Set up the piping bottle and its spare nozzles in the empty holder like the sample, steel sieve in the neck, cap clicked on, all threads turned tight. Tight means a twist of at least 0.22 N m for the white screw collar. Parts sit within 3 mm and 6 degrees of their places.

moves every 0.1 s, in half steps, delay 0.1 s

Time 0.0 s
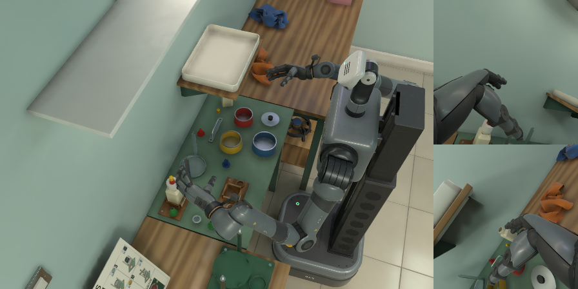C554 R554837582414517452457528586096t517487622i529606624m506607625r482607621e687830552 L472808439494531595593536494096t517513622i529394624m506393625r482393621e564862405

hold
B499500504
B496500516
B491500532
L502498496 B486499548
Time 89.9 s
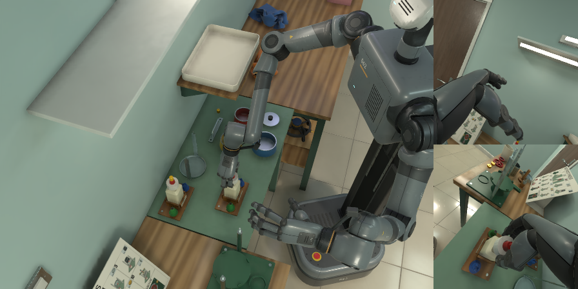C554 R502854465514598517443522421041t517518623i526575624m506576624r487540559e547763548 L527741374451531582586536538096t517513622i529394623m506393625r482393621e625794387

R498502504502598500500
R500500504502598500500
R500500504502596500500r500501499e521540475
R500500504502598500500
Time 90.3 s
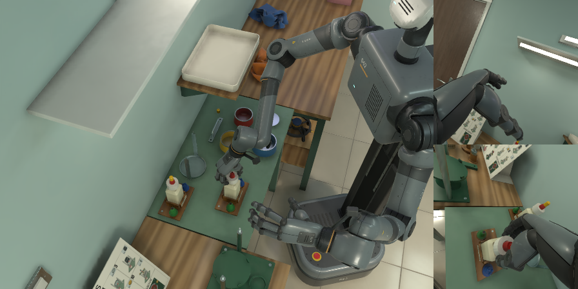C554 R502854465522597504405522478041t517518623i526575624m506576624r487541558e552772546 L527741374451531582586536538096t517513622i529394624m506393625r482393621e625794387

R502498504502598500500e516532457
R504498502500598498500
R504498502500598498500
R504498502502598498500e513522437
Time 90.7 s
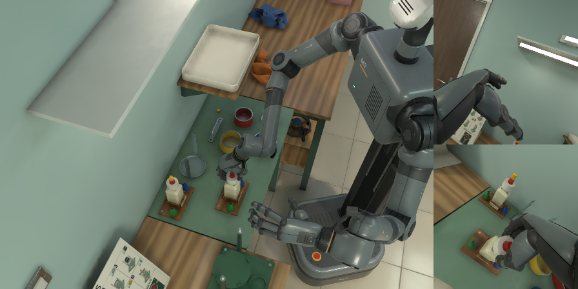C554 R502853465519597488414523546041t517518623i526575624m506575624r487542557e556779536 L527741374451531582586536538096t517513622i529394624m506393625r482393621e625794387

R504498502502598498500
R504498500502578498500
R506500500500550498500
R504500500500526498500
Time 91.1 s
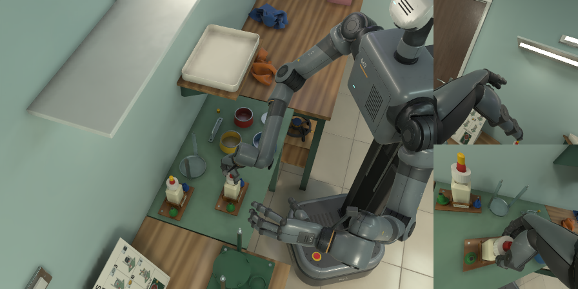C554 R502853465509597479458522588041t517518623i526575624m506575624r487542557e559782526 L527741374451531582585536538096t517513622i529394624m506393625r482393621e625794387

R502500500500512498500
hold
hold
hold
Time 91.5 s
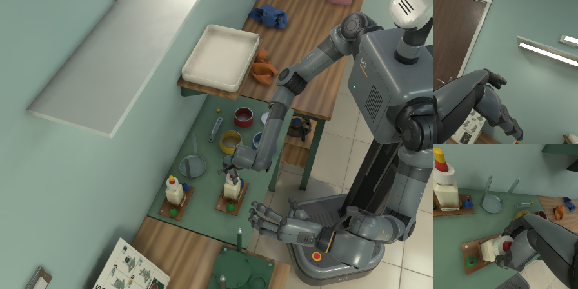C554 R502853465508597479465522591041t517518623i526575624m506575624r487542557e559782524 L527741374451531582585536538096t517513622i529394624m506393625r482393621e625794387

hold
hold
R502498498
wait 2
Rt501518497i499490499m500490498r500501499
Rt501509499i500495499m500495499
R500498500498498500500t500499500i500500499m500499500r500499500
R500500500498488500500i500501500m500501500r500499501
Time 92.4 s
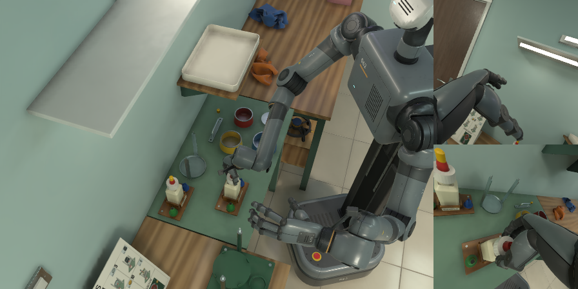C554 R502853465508597479465523591043t516516624i526575624m506576624r486543556e559782524 L528741374451531582585536538096t517513622i529394624m506393625r482393621e625794387

R500500500500474500500t500499500i500502500m500502500
R500500498500444500500t500499500i500502501m500503500e488490537
R498500500500418500500t500497500i500503500m500503500
R498500500500406500500t500494500i501506500m500506500r500499504
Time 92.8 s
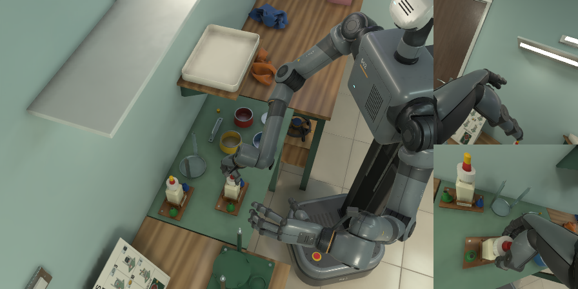C554 R502853464514597482439522576047t517515624i526578625m506578624r487542557e558781528 L528741374451531582585536538096t517513622i529394624m506393625r482393621e625794387

R498502500500402500500r500499505e483476561
R500502498500402500500r500499506
R500502498498404500500r500499505
R500502498498404500500r500500504e482464543
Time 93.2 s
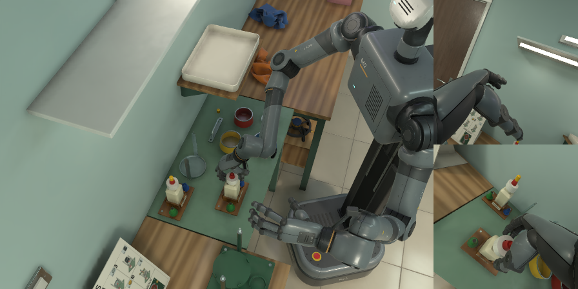C554 R502854464522598496404522517057t516510624i527583625m506584624r487540563e554777540 L528741374451531582585536538096t517513622i529394624m506393625r482393621e625794387

R500500498500404500500
R500500498500404500500
R500500498498402500500r500500501
R500500498498402500500e470448502
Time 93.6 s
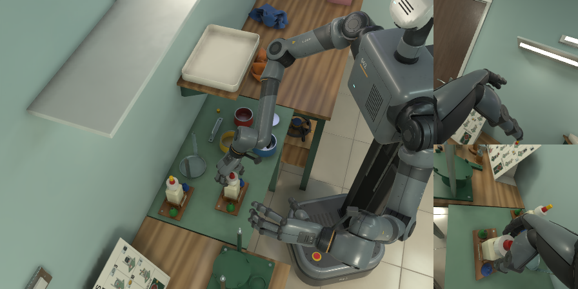C554 R502854465518598513422522441058t516509624i527583625m506584624r487541566e549767548 L528741374451531582585536538096t517513622i529394624m506393625r482393621e625794387

R500500500500404500500
R502498500500410500500
R502498500500414498500
R500498500500416498500
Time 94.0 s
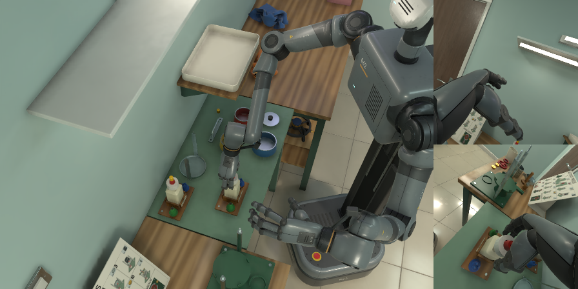C554 R502854465505597522477522405058t516509624i527583625m506584624r487540567e543757544 L528741374451531582585536538096t517513622i529394624m506393625r482393621e625794387

R500496498500416500500
R502496500500414500500
R504498500500406500500
R502498500500416500500e499508448
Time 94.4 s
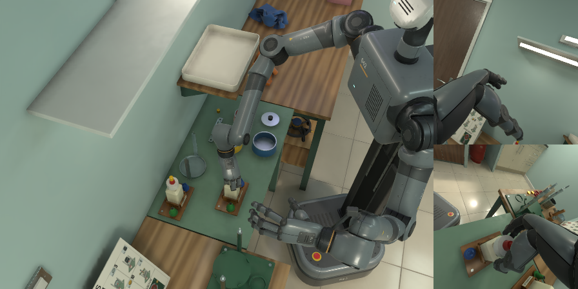C554 R502853465490597520539522411058t516509624i527583625m506584624r487540567e542758536 L528741374451531581585536538096t517513622i529394624m506393625r482393621e625794387

R502498500500444500500
R500498502500468500500
R500500502500486500500
R500500502502496500500
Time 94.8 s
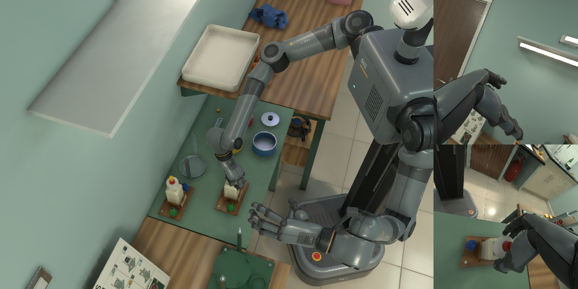C554 R502853465485598516563522425058t516509624i527583625m506584624r487540567e542758531 L528741374451531582585536538096t517513622i529394624m506393625r482393621e625794387

hold
hold
R500500498500500500500
hold
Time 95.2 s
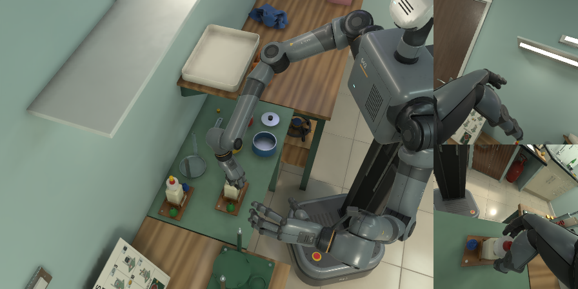C554 R502853465485597517563522426058t516509624i527583625m506584624r487540567e542758530 L528741374451531582585536538096t517513622i529394624m506393625r482393621e625794387

Rt500505500i499495500m500495500
R500498502500502500500t500511500i499489500m500490500
Rt500512500i499488500m500488500
R500500500500504500500t500511500i499493500m500490500
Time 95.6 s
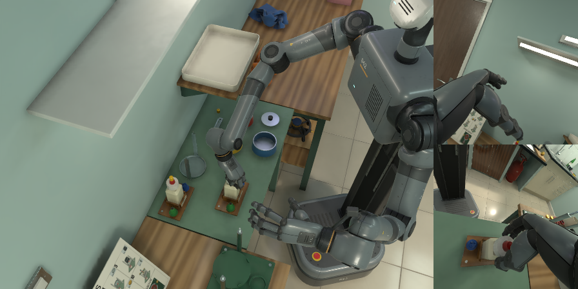C554 R502853465485597517563522425045t516516624i526576625m506577624r487540567e542758530 L528741374451531582585536538096t517513622i529394624m506393625r482393621e625794387

R500500498500510500500t501501500i500499500m500499500
R500500500500518500500t501510498i500497499m500497498r500500498
R498502500500538500500t502517496i500493498m500494497r500500497
R498502502500574500500t501519496i499491498m500491497e496488542
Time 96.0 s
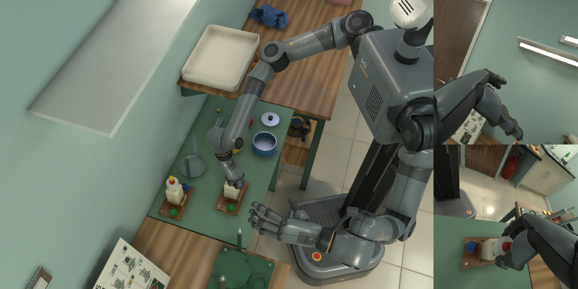C554 R502853464488597519550522416041t517518623i526575624m506576624r487541565e542758533 L528741374451531582585536538096t517513622i529394624m506393625r482393621e625794387

R498502502500594500500t502519496i499489498m500489497r500500497
R498502502500592500500m500489498r500500497
R498502500500584500500
R498504500500584500500r500500497e510506535
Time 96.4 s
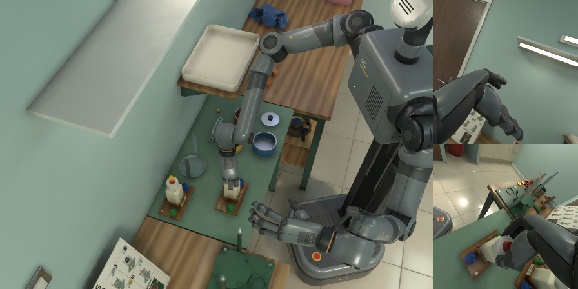C554 R502853465501597522495522403040t516518623i526575624m506576624r487541562e542755540 L528741374451531582585536538096t517513622i529394624m506393625r482393621e625794387

R498504502500584500500
R500504504500586500500
R498502504502594500500r500501497
R498502504502602500500
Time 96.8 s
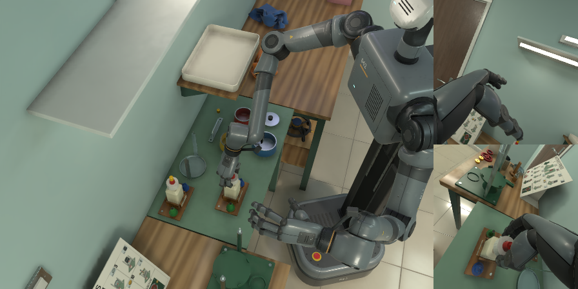C554 R502854464516597515432522430040t516518623i526574624m506575624r487541559e546761548 L528741374451531582586536538096t517513622i529394624m506393625r482393621e625794387

R500502504502608500500
R500500504502610500500e525546479
R500500504502608500500r500501499
R502500504502608500500
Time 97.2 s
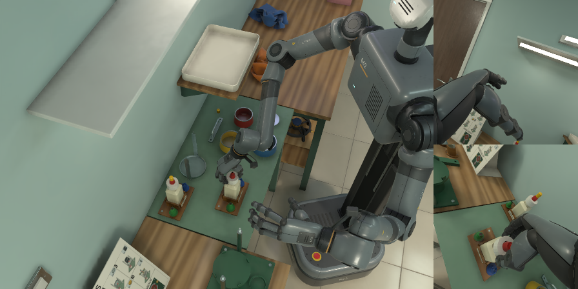C554 R502854465522597501403522490040t516518623i526574624m506575624r487542557e551770546 L527741374451531582586536538096t517513622i529394624m506393625r482393621e625794387

R504500504502608498500e517534449
R504498502500610498500
R504498500500608498500
R506498502502608498500e516520429
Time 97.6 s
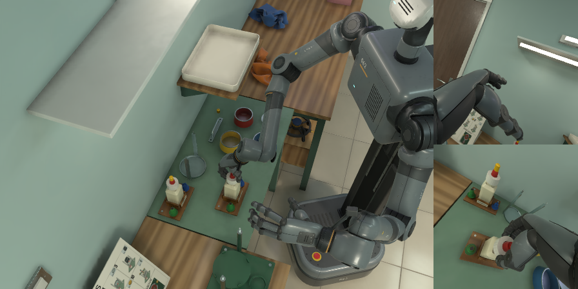C554 R502854465515597482432523570040t516518623i526574624m506575624r486542556e556779533 L527741374451531582586536538096t517513622i529394624m506393625r482393621e625794387

R506498500502608498500
R506498498500598498500
R506500498500568496500
R506500498500538498500
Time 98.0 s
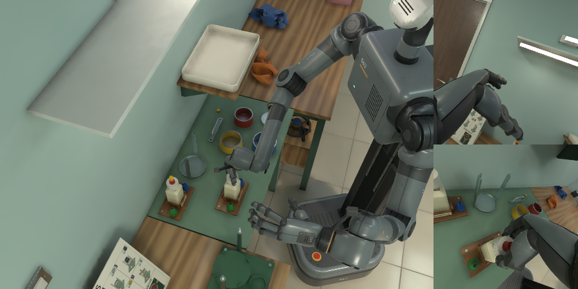C554 R502854465502597477487523597040t516518623i526574624m506575624r486542556e558781522 L527741374451531582585536538096t517513622i529394624m506393625r482393621e625794387

R502498498500518498500
hold
R500498500498502500500
R502500500
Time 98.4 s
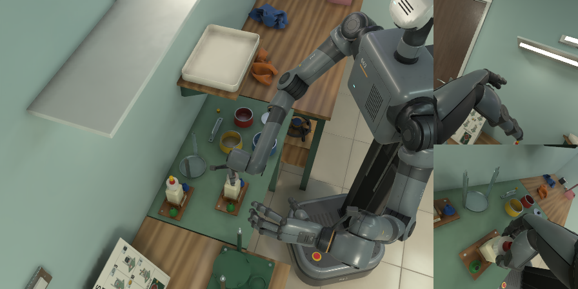C554 R502853465500598478499522597040t516518623i526574624m506575624r486542556e559781518 L527741374451531582585536538096t517513622i529394623m506393625r482393621e625794387

hold
hold
R500500500498498500500t502516497i499491499m500491498
R500500500498496500500t501507499i500496499m500496499
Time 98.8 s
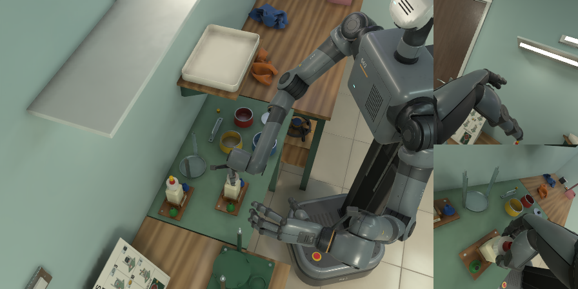C554 R503854465500597477499523597041t516518623i526574624m506575624r486542556e559781518 L528741374451531582585536538096t517513622i529394624m506393625r482393621e625794387

R500500498500488500500t500499500i500501500m500501500e493494512
R500500498500474500500t500499500
R498500500498444500500t500499500i500502500m500502500
R498500502498416500500t500498500i500502500m500502500
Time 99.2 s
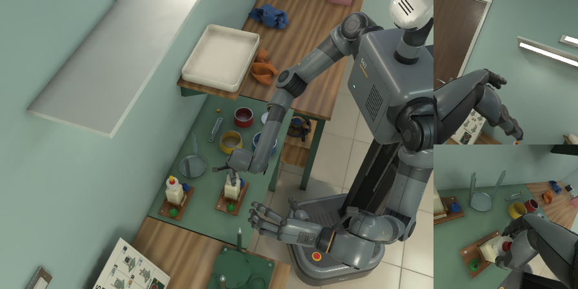C554 R502854464505597478476523594045t517515623i526577624m506577625r486542556e558780522 L528741374451531582585536538096t517513622i529394624m506393625r482393621e625794387

R498500502500404500500t500496500i500504500m500505500r500500501
R500502500500402500500t500493500i501507500m500507500r500499505e483482563
R498502498500402500500t500495500m500505500
R498502498500402500500i500503500r500499505
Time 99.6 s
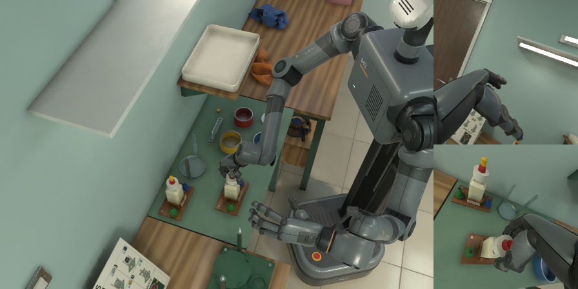C554 R502854465518597487420522555057t517510623i527583624m506584625r487542560e554777535 L528741374451531582585536538096t517513622i529394624m506393625r482393621e625794387

R498502498500402500500r500499505e485472553
R500500498498402500500r500499505
R500500498498404500500e482464541
R500500498498402500500r500500502
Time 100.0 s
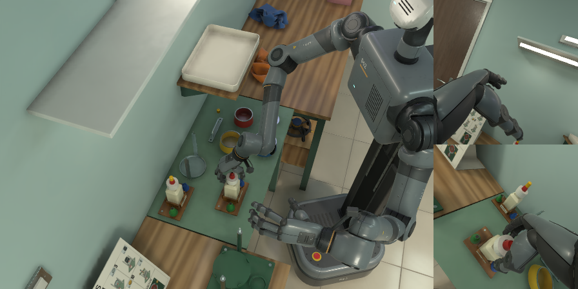C554 R502854465522597503403522487058t517509623i527584624m506584625r487540566e551771545 L528741374451531582585536538096t517513622i529394624m506393625r482393621e625794387

R500500498500402500500
R500500498500402500500e474452507 L500500500
R500500498500402500500
R500498498498408500500
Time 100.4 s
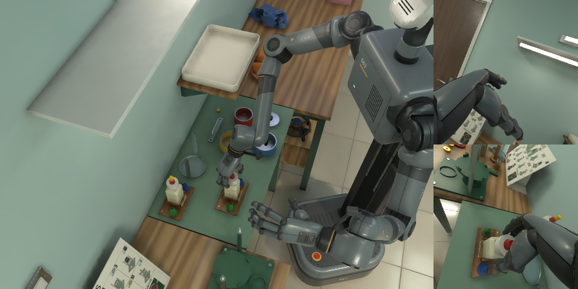C554 R502854465514597517437522426058t517509623i527584624m506584625r487540566e546761547 L528741374451531582585536538096t517513622i529394624m506393625r482393621e625794387

R498498500498432500500
R498496500500460500500
R500498500500482498500
R500500500500492498500
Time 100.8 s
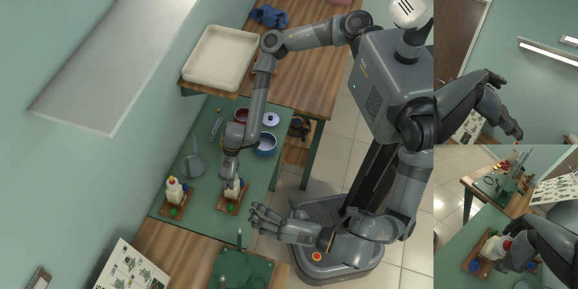C554 R502854465507598521466522409058t517509623i527584624m506584625r487540566e543756545 L527741374451531582585536538096t517513622i529394624m506393625r482393621e625794387

R500498500500498500500
hold
R500500500
hold
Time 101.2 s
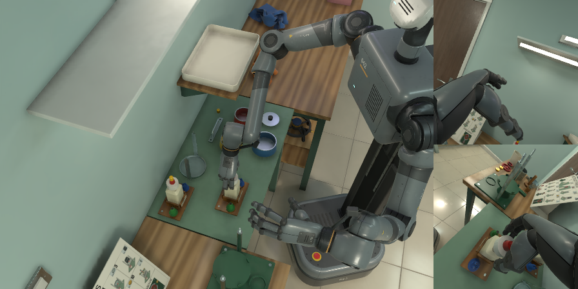C554 R502854465507598521468522408058t517509623i527584624m506584625r487540566e543756545 L528741374451531582585536538096t517513622i529394624m506393625r482393621e625794387

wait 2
Rt500506500i499494500m500494500
R500498500500502500500t500512500i499488500m500489500
R500498500500504500500t500512500i499488500m500488500
R500500500500506500500t500511500i499494500m500493500
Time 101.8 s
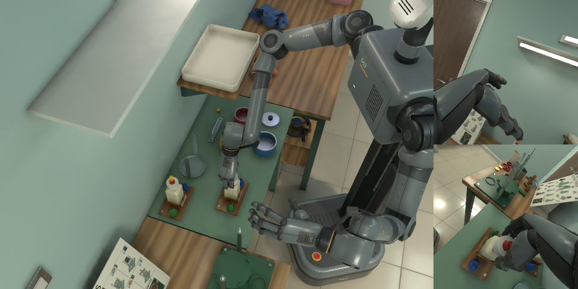C554 R502854465508598521467522408044t516516624i526576625m506577625r487540566e543756545 L528741374451531582585536538096t517513622i529394624m506393625r482393621e625794387

R500502500500514500500t501505500i500499500m500499499r500500499
R500502502500528500500t501513498i500496499m500496498r500500497
R500504502500556500500t502518496i499493498m500492497
R500504502500582500500i499492498r500500497
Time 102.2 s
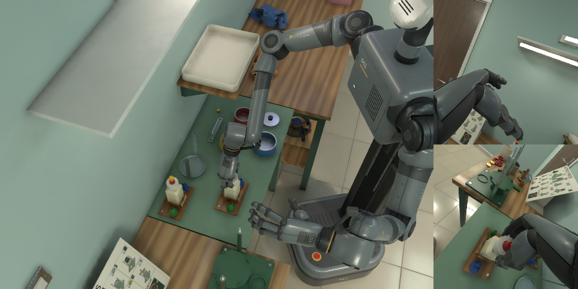C554 R502854464512598518446522419041t516518624i526576625m506577624r487541564e545759547 L528741374451531582585536538096t517513622i529394624m506393625r482393621e625794387

R500502504500596500500t502519496i499488498m500488497r500500497e526546507
R498502504500600500500
R498500502500600500500r500500497
R500500504500600500500e517538473
